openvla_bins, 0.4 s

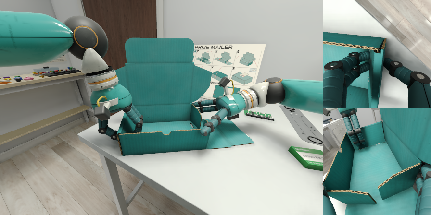R 94 30 369, -93 33 15, 5 -30 95, 126, tips 0 -100 130, 12 77 145, -12 75 147. L -96 80 326, 18 87 46, -98 21 -2, 20, tips 0 18 144, 12 -19 146, -12 -19 146. Base. Head -3 27. Camera 251, 0 -89 -45

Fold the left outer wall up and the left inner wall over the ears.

129 134 130 133 129 128 255 128 133 131 128 128 128 128 128 128 126 127 127 129 133 119 8 128 124 126 128 131 126 128 130 127 128 128 128 128 128
